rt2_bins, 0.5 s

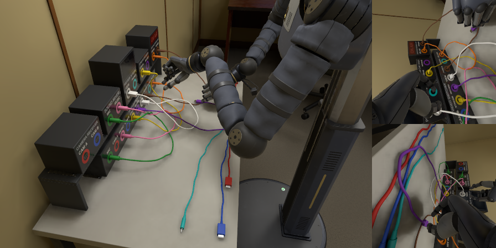R 368 -166 38, 68 -25 -69, 39 92 5, 8, tips 15 30 124, 15 63 126, 7 43 74, -10 40 66, -22 39 59. L 500 -7 184, 70 28 -65, -38 93 0, 15, tips 15 -26 124, 15 -68 125, 6 -43 74, -10 -41 66, -22 -39 60. Base. Camera 266 829 673, 15 -78 -61, -98 -18 0

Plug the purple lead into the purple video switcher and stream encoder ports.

0 128 128 130 126 121 134 233 128 128 128 128 128 128 128 128 128 128 128 128 128 128 128 128 128 128 128 128 128 216 128 128 128 128 128 128 128 128 128 128 128 128 128 128 128 128 128 128
